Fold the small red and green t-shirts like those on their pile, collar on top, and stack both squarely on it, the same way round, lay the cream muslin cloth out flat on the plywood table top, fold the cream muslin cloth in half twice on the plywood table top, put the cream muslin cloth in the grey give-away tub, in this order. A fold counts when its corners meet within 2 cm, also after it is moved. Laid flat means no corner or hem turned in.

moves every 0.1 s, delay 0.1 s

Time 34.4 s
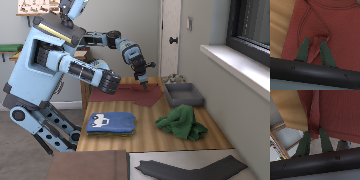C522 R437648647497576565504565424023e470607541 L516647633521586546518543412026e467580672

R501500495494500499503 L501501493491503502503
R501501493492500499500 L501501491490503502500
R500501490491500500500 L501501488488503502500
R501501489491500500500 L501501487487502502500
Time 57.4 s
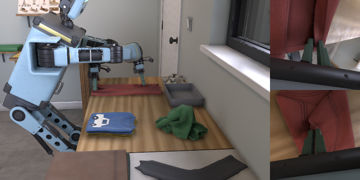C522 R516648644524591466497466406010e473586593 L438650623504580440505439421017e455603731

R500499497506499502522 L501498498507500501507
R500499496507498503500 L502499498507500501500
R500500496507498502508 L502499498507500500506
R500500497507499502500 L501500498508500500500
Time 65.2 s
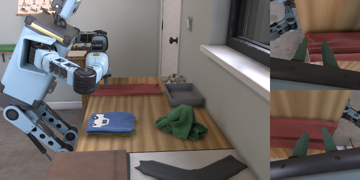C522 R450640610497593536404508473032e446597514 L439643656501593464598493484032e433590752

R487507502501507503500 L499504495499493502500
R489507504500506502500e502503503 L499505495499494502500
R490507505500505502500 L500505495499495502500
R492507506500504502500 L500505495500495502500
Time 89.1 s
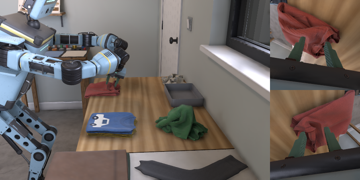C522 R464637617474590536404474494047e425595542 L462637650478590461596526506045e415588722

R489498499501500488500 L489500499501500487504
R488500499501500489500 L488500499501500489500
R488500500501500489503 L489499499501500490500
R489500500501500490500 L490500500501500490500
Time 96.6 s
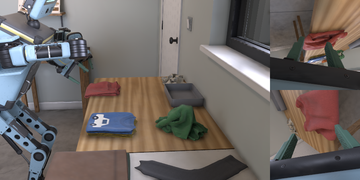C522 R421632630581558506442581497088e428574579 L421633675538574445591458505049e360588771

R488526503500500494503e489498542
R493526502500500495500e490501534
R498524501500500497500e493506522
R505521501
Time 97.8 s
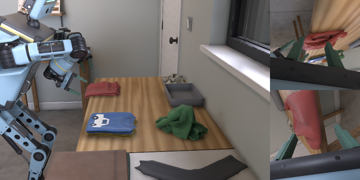C522 R422649632586550505450587497083e424576593 L421633675538574445591458505049e359588771

R515505501500500500495
R516505501
R515505501500500500497
R513505501
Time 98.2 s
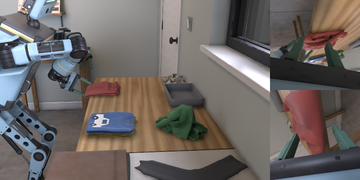C522 R428652632586550505450587497075e425575590 L421633675537574445591458505049e359588771

R511504501
R506502501
R502501500
hold
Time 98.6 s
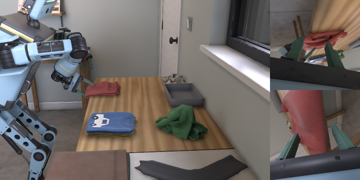C522 R431653632586550505450587497075e426575589 L421633675537574445591458505049e359588771

R500500500500500500483
hold
hold
hold
R500500500500500500484
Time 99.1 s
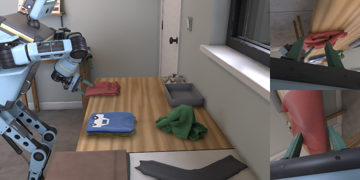C522 R431653632586550505450587497058e426575589 L421633675537574445591458505049e359588771

hold
hold
hold
R500500500500500500490
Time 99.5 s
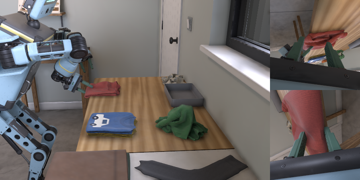C522 R431653632586550505450587497042e426575589 L421633675537574445591458505049e359588771

R500500500500500500490
R500500500500500500496
hold
hold
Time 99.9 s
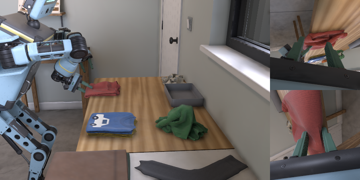C522 R431653632586550505450587497028e426575589 L421633675537574445591458505049e359588771

hold
R500500500500500500490
R500500500500500500490
R500500500500500500497
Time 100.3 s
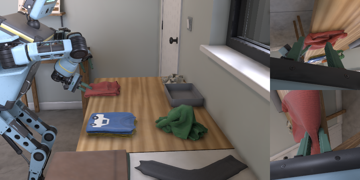C522 R431653632586550505450587497018e426575589 L421633675537574445591458505049e359588771

hold
hold
hold
R500500500500500500492
hold
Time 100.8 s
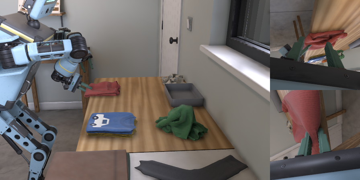C522 R431653632587550505450587497010e426575589 L421633675537574445591458505049e359588771

hold
hold
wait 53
R500493500500500502500
R501486500500500504500
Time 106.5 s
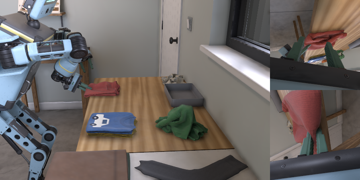C522 R431651632586551505449586497008e426574588 L421633675537574445591458505049e359588771

R502482500500500505500
R502481500500500505500
R502480500500500506500
R503480500499500506500e499478485
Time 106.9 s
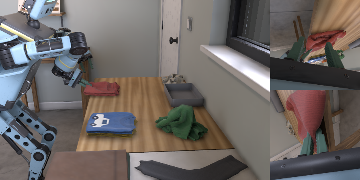C522 R432644632582556505444583497008e426566582 L421633675538574445591458505049e359588771

R504480500499500507500e498476484
R504480500499500508500e499480480 L500500500
R506480500499500509500e498483479
R507482500499500509500e498486479
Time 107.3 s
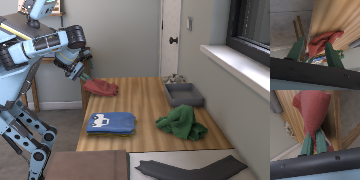C522 R434636632575565504435576496008e426557574 L421633675538574445591458505049e359587771

R508482501500500510500e497486478
R509481501500500511500
R510482500499500511500
R510482500499500511500
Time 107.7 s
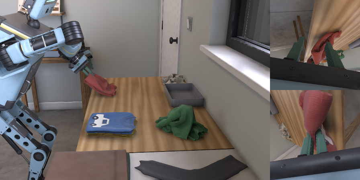C522 R437628633564576504424565496008e424552564 L421633675537574445591458505049e360588771

R510482501499500511500
R511482501499500511500
R511483501500500511500
R512483500500500511500
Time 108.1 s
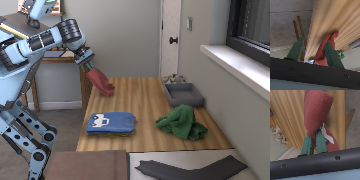C522 R442620633551586503414551495008e423550558 L421633675538574445591458505049e360588771

R512484500499499511500
R513485500499500511500
R513486500499500511500
R513486500499500510500
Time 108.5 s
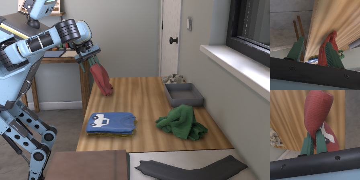C522 R447613633536593502407536495008e423550556 L421633675538574445591458505049e360588771

R512485500499500510500
R511484500499500510500
R511484500499500510500
R511484499500500509500
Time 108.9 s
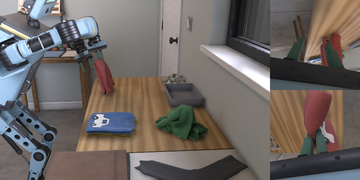C522 R452606633521598501402521494007e423551558 L421633675538574445591458505049e360588771

R509483496500500508500e499496505
R508482494499500507500
R508482493499500507500
R507483492499500506500
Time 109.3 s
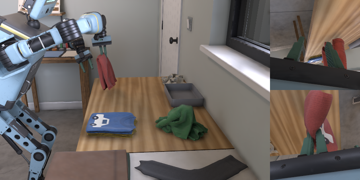C522 R456599631509600501401509494007e423549559 L421633675537574445591458505049e360588771

R507484492499500506500
R506485493500500505500
R503491496500500503500
R501497498
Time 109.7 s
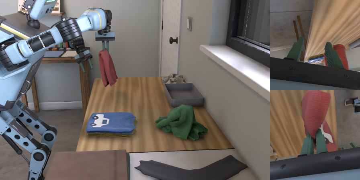C522 R459592628501600500400501494007e423549560 L421633675538574445591458505049e360588771

hold
hold
hold
hold
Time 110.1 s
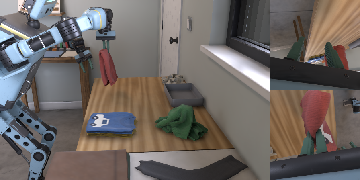C522 R459592627500600500400500494007e423549560 L421633675537574445591458505049e360588771

hold
hold
hold
hold
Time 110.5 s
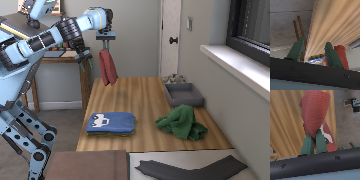C522 R459592627500600500400500494007e423549560 L421633675537574445591458505049e360588771

hold
hold
hold
hold
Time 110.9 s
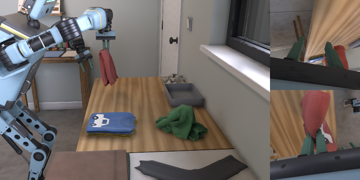C522 R459592627500600500400500494007e423549560 L421633675537574445591458505049e360588771

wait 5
R500499498500504500500
R501499495500508500500
R502499493500510500500
R502499492500511500500
